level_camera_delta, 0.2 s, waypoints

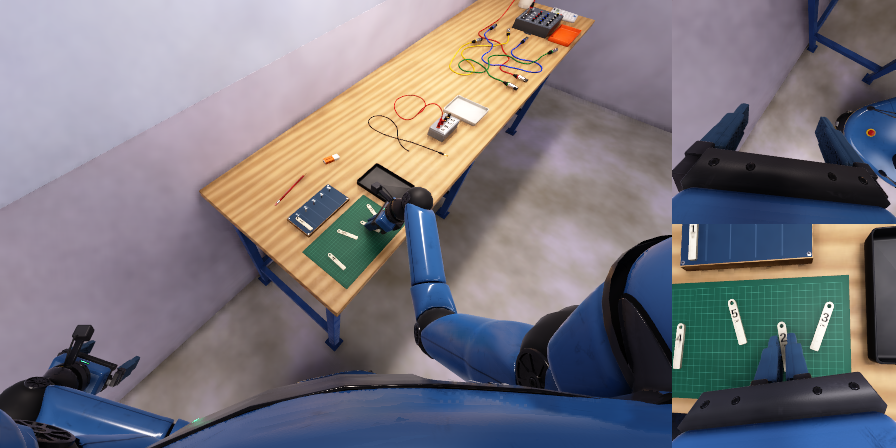R 112 789 510, -42 87 26, 53 0 85, 12. L -516 732 114, -16 88 45, 91 31 -27, 94. Base. Head -11 57. Camera 806, 0 84 54, 100 0 0

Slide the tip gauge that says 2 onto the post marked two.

R500501500500500500488 L500500500 B500500500
